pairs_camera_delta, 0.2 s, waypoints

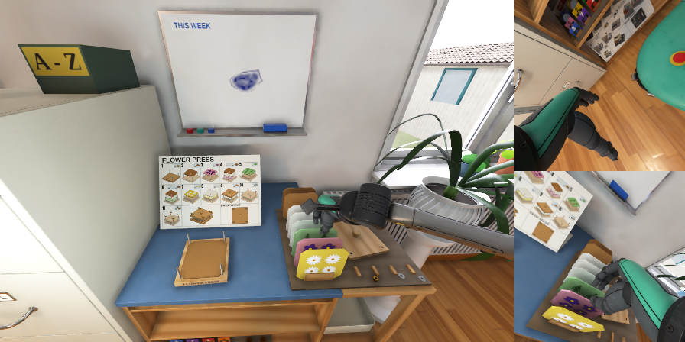R 181 153 520, -2 80 60, 1 -60 80, 17, tips 14 31 125, 24 63 126, 6 63 126, -10 40 66, -21 39 60. L -378 857 385, -17 97 15, 7 17 -98, 96, tips 15 12 123, 21 -106 124, 4 -106 125, -13 -107 122, -28 -104 102. Base. Head -3 26. Camera 1393, 0 -87 -50

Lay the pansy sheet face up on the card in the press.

R: position x=+7 y=+13 z=+6 rotation rx=+2.0 ry=-1.4 rz=-2.5 grip=+1 thumb thumb_x=+0 thumb_y=+0 thumb_z=+0 index index_x=+0 index_y=+0 index_z=+0 middle middle_x=+0 middle_y=+0 middle_z=+0 ring ring_x=+0 ring_y=+0 ring_z=+0 little little_x=+0 little_y=+0 little_z=+0 | L: position x=+0 y=+0 z=+0 thumb thumb_x=+0 thumb_y=+0 thumb_z=+0 | base forward=+0 left=+0 turn_left=+0.0
